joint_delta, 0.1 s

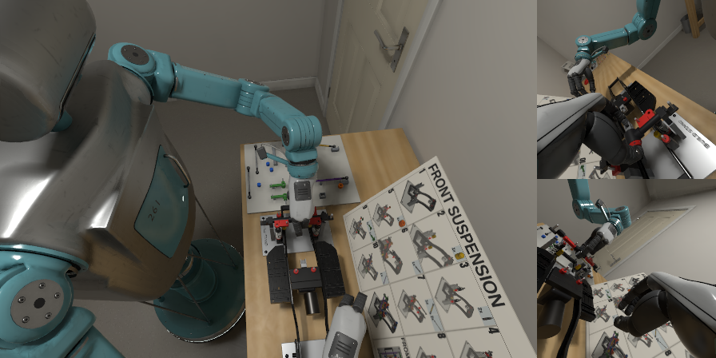R joints 29 31 -2 98 88 -70 -59, 529 -206 146, 35 44 -82, 29 78 55, 12, tips 15 33 124, 21 60 125, 4 60 125. L joints 62 21 -57 103 71 -78 -17, 433 -6 121, 0 1 -100, -11 99 1, 26, tips 15 -18 125, 16 -74 125, 6 -45 63. Torso joints 324. Base. Camera 405 -289 732, -6 55 -83, 100 3 -6

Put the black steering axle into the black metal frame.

R500500500500500500500499t500500499i500500500m500500500 L497501500501498503498485t501486498i501513497m500500500 B500500500
